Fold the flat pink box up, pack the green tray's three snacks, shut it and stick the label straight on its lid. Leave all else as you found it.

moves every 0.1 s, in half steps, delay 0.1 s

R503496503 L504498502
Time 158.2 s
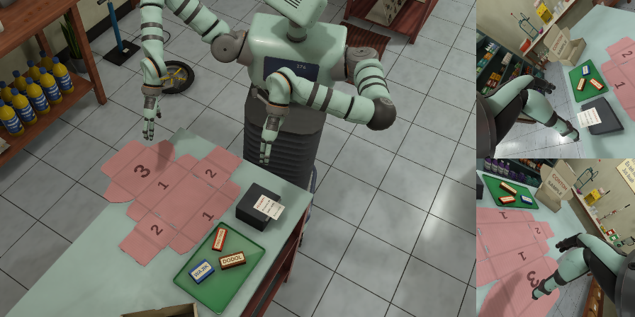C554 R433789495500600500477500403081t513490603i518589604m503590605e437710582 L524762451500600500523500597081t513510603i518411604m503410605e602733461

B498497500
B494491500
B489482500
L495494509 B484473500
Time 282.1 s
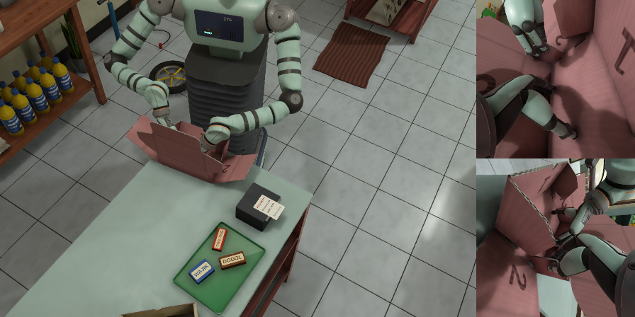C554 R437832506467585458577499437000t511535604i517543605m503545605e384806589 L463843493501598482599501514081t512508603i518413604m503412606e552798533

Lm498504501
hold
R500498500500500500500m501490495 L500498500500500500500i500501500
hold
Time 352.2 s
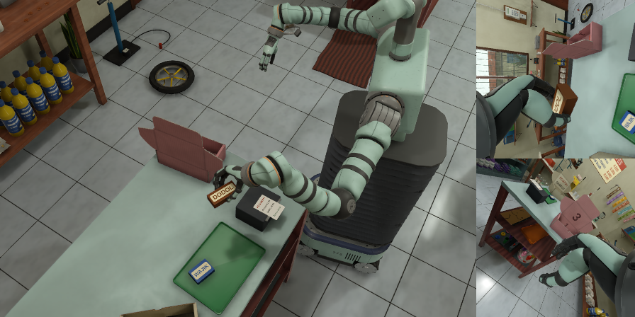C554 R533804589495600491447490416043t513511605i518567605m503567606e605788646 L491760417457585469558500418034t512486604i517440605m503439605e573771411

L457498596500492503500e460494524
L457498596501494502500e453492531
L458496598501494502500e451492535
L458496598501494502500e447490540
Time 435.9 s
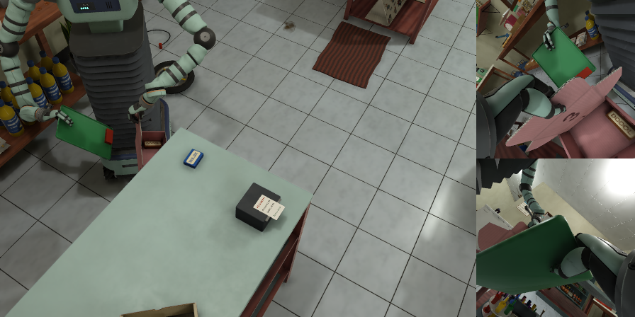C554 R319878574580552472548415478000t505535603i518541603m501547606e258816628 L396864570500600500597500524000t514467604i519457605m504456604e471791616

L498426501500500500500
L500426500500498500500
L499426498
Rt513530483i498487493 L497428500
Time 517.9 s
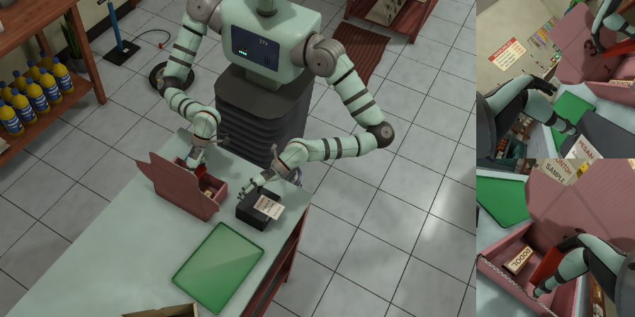C554 R468815464500600500447500415076t512492604i518580606m503580606e441793545 L513807440463590479571542556075t513504605i518417606m503417606e618779480

L498496504
R498496504 L497496505
hold
L498496504
hold
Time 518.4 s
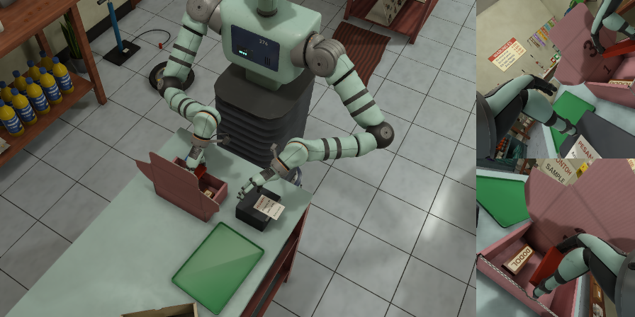C554 R467815464500600500447500415076t512491604i517580606m504579606e441793545 L513807440463590479571542556075t513504605i518417606m503417606e618779480

hold
R494522489
R488548479
R490560485
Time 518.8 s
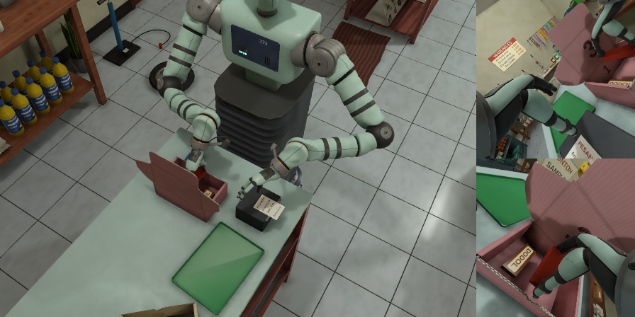C554 R466821462500600500447500415076t512491604i517580606m504579606e441792545 L513807440463590479571542556075t513504605i518417606m503417606e618779480

R496566495
R500568503
R500562503e502506506 L500496503
R500542503e500502500
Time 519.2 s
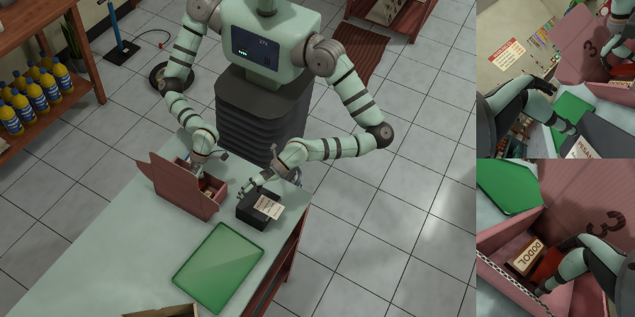C554 R466836461500600500447500415076t512491604i517580606m504579606e441794546 L513807440463590479571542556075t513504605i518417606m503417606e618779480

R498522504
R500512503
R500510503t500508502i500496500m500495500
R500506503t500503501i500499500m500498500
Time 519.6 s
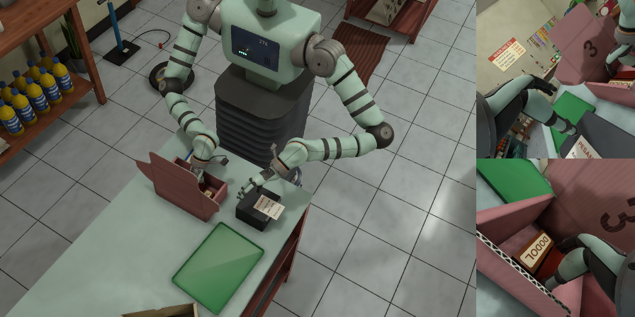C554 R466841461500600500447500415076t512491604i517579606m504579606e442795547 L513807440463590479571542556075t513504605i518417606m503417606e618779480

R500502503t500499500i500501500m500501500
Ri500502500
R500490503t500501500i500499500
R500452503i500502499
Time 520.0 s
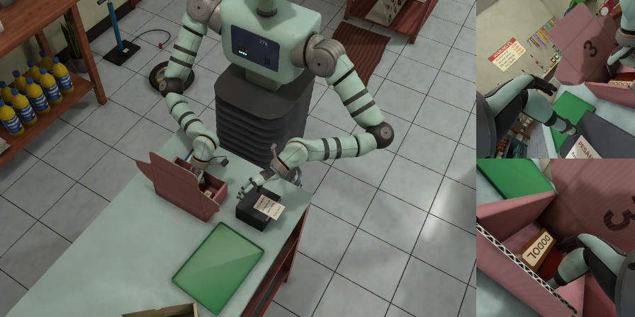C554 R466841461500600500447500415079t512489603i518581606m504581606e442795547 L513807440463590479571542556075t513504605i518417606m503417606e618779480

R501412504t500506502i500499500m500498500
R502396506t500510503i500496501m500497500e494482487
R502398509t500510503m500496500e493480482
R500418516501488502500t500511503i500494501m500495500
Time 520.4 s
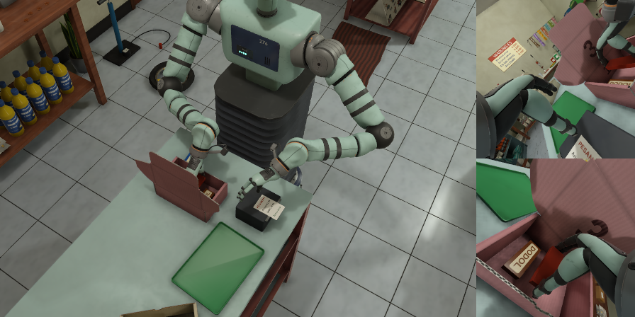C554 R466818462500600499448499414077t513492604i518581606m504581606e440792545 L513807440463590479571542556075t513504605i518417606m503417606e618779480

R498444523501476504500
R497470528501470504500t500511503i500493501m500493500
R497488531501466504500
R498496532501464504500
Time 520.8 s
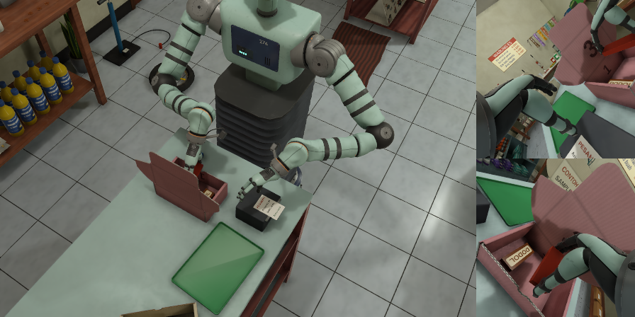C554 R466813467497600500467498406076t513492604i518581606m504581606e433790548 L513807440463590479571542556075t513504605i518417606m503417606e618779480

R498498532501464504500
R497498531503464503500
R497498531503464503500
R495498532500464503500
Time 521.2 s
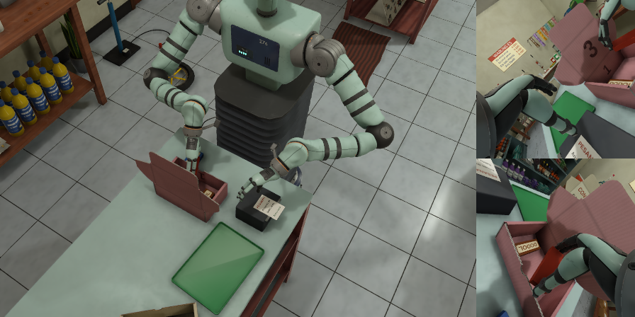C554 R465813474493600499495499400075t513492604i518580606m504580606e425789555 L513807440463590479571542556075t513504605i518417606m503417606e618779480

R495498532500466503500
R498496532501466504500
R498496532501464504500
R497498531501464504500
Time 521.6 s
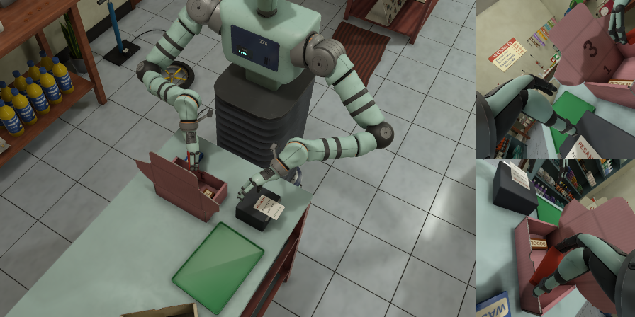C554 R464813480491600497522499403075t513492604i518580606m504580606e419787561 L513807440463590479571542556075t513504605i518417606m503417606e618779480

R495498532501464504500
R495496532501464504500
R497496531503466503500t499510502
R498498532501466502500
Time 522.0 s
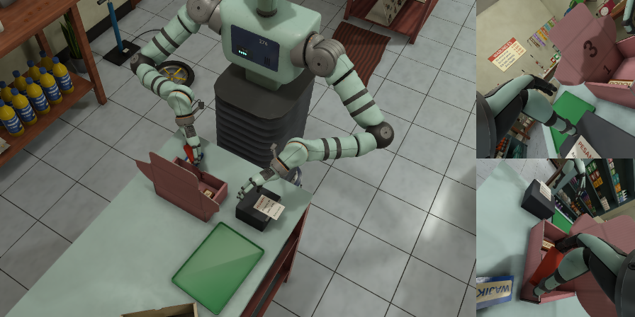C554 R463813487488599495548501412075t513492604i518580606m504580606e413783567 L513807440463590479571542556075t513504605i518417606m503417606e618779480

R498498532500464503500
R497498531501464504500
R497496531501464504500
R497496531501464504500
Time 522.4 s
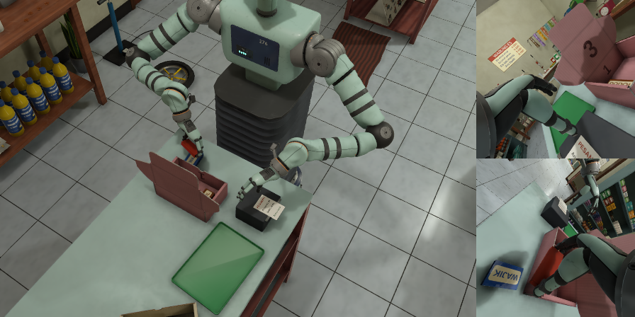C554 R463813493487599491570503429075t512492604i518580606m504580606e409779571 L513807440463590479571542556075t513504605i518417606m503417606e618779480

R495498532501466504500
R496498534501466504500
R498506532501466504500
R498538523503474503500
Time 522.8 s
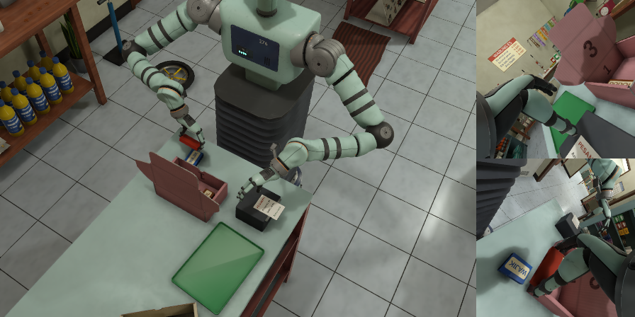C554 R462814500486598488587506450075t512492604i518580606m504580606e406776575 L513807440463590479571542556075t513504605i518417606m503417606e618779480

R499566514501486502500
R501548507500494500500
hold
R501500502
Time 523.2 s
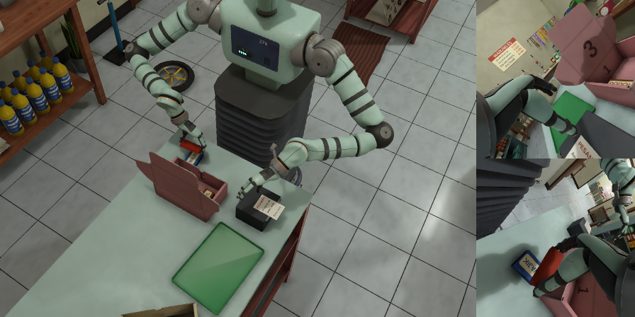C554 R462824502487598488590506456075t512492604i518580606m504580606e409781578 L513807440463590479571542556075t513504605i518417606m503417606e618779480

hold
hold
R500496503
R500474500500502500500
R500438497500506500500
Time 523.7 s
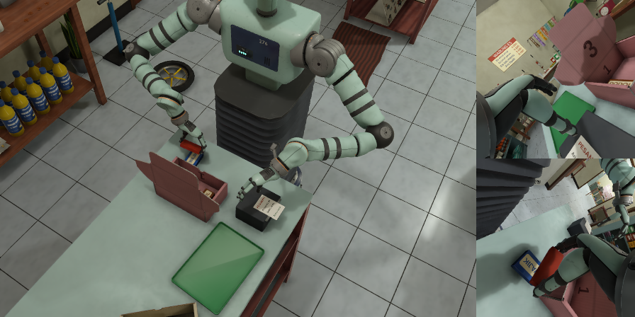C554 R462822502487598488589506456075t512492604i518580606m504580606e408780577 L513807440463590479571542556075t513504605i518417606m503417606e618779480

R501434489499516498500e491474482
R504464479500526497500e502496483
R505488475499532496500
R505498475499536496500
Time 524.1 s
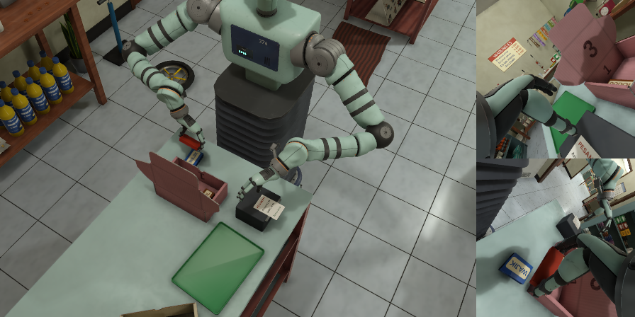C554 R462813497487599490580505441075t512492604i518580606m504580606e407777573 L513807440463590479571542556075t513504605i518417606m503417606e618779480

R504498473499536496500
R504498473499534496500
R503498475499534496500
R505498475499536496500
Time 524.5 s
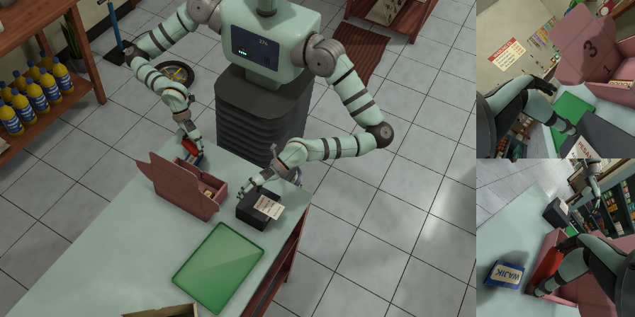C554 R463814491488599494561502421075t512492604i518580606m504580606e410780569 L513807440463590479571542556075t513504605i518417606m503417606e618779480

R505498475497536497500
R504498473497534497500
R504498473499534496500
R504498473499536496500
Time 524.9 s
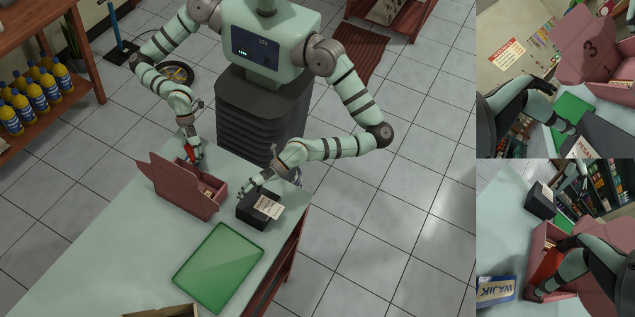C554 R464814485490599496538500407075t512492604i518580606m504580606e415783565 L513807440463590479571542556075t513504605i518417606m503417606e618779480

R503496475497536497500
R503496475497534497500
R505498475499534496500
R504498476499536496500
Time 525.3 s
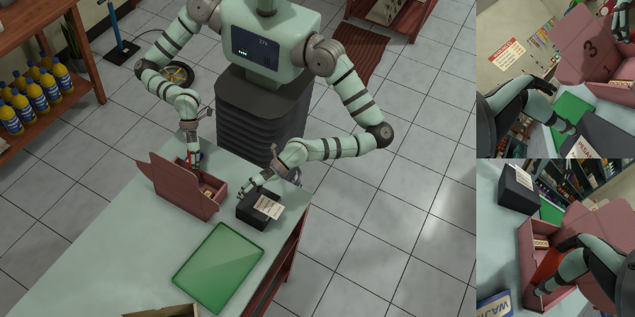C554 R465814478492600498511499401075t512492604i518580606m504580606e420786559 L513807440463590479571542556075t513504605i518417606m503417606e618779480

R503498475499534496500
R504498473499534496500
R504496476497536497500
R504496476497534497500
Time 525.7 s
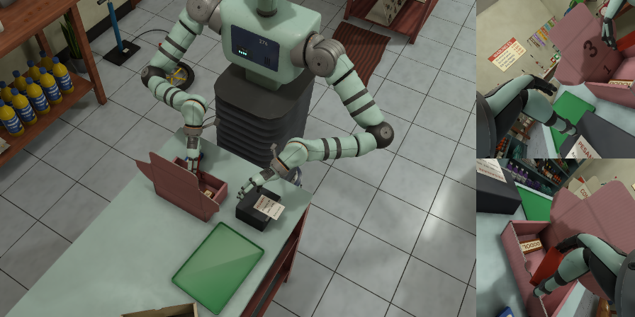C554 R466814472496600499480499402075t512492604i518580606m504580606e427789553 L513807440463590479571542556075t513504605i518417606m503417606e618779480

R503498475499534496500
R503498475499536496500
R504498476499534496500
R504498476499534496500
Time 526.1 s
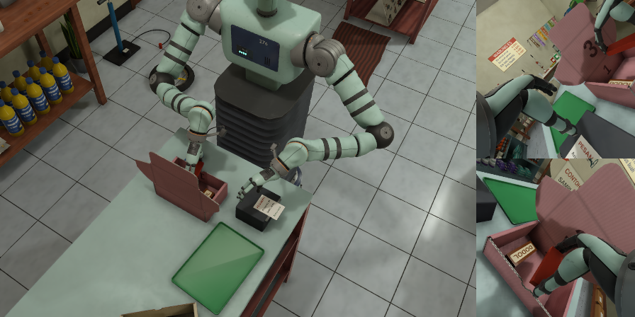C554 R467814465500600500455500411075t512492604i518580606m504580606e436791547 L513807440463590479571542556075t513504605i518417606m503417606e618779480

R503498482499526498500
R502496493500512500500
Rt501509502i499494500
R498496504498500501500
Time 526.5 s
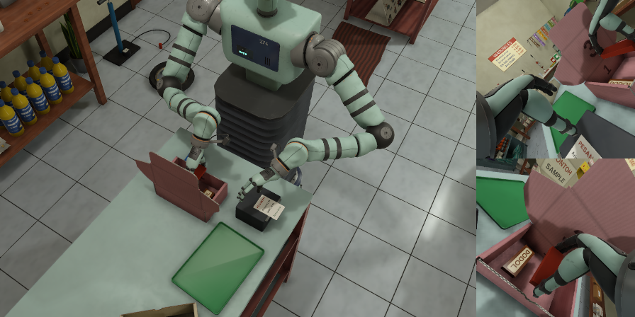C554 R468814463500600501447501415075t512492604i518580606m504580606e440791544 L513807440463590479571542556075t513504605i518417606m503417606e618779480

hold
hold
R492524491
R488554482
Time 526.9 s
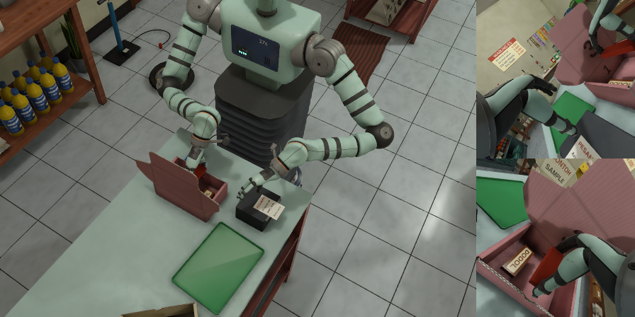C554 R467817462500600500447500415075t513492604i517579606m503579606e440791544 L513807440463590479571542556075t513504605i518417606m503417606e618779480

R491564489
R496566498
R498568501t499510502i500495501
R500566503
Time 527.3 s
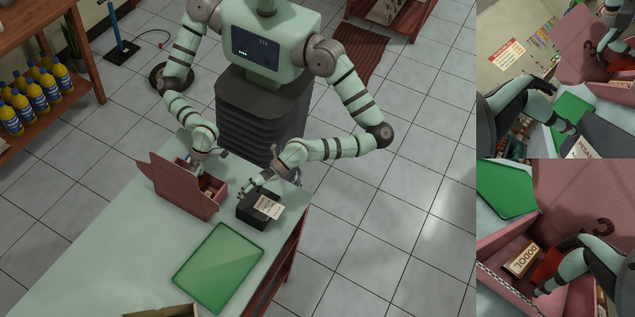C554 R466832460500600500447500415075t513492604i517579606m503580606e441793545 L513807440463590479571542556075t513504605i518417606m503417606e618779480

R500544503
R500522503e497498500
R500512503
R500508503t499507502i500496501m500496500
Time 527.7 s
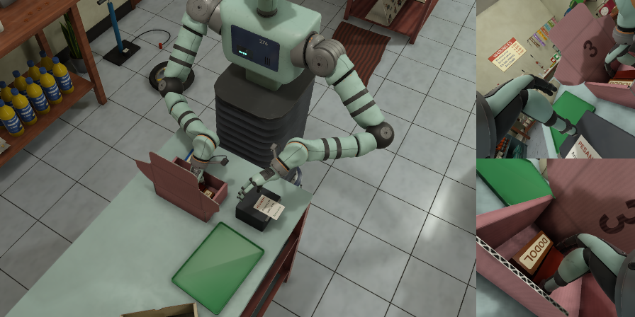C554 R466840460500600500447500415075t512492604i517579606m503580606e441794546 L513807440463590479571542556075t513504605i518417606m503417606e618779480

R500506503t500502501i500499500m500499500
Rt500499500i500501500m500501500
R500500503m500502500
Rt501499500i500502500m500502500
